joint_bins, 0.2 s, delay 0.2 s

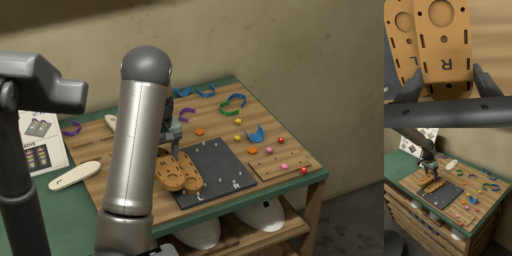R joints 39 34 11 103 -8 44 -24, 484 -264 79, 0 0 -100, 0 100 0, 71. Torso joints 542. Base. Camera -689 180 1141, 72 -33 -61, -42 -91 -1

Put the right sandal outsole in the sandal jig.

140 143 127 100 129 140 111 141 128 128 128 128
